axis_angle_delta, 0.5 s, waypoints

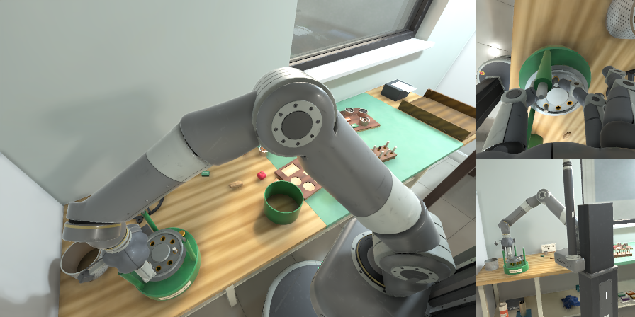R 540 390 131, 6 -2 -100, 99 -9 6, 8, tips 0 -16 176, 30 95 176, 0 16 178, -30 94 176. Camera 184 353 767, 48 -50 -72, -74 -67 -4

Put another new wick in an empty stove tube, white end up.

position: 1.8 -0.4 1.6; gripper: 1.6; thumb: 0.0 -0.5 0.0; index: 0.0 2.1 -1.2; middle: 0.0 0.3 0.0; ring: 0.0 2.1 -1.2
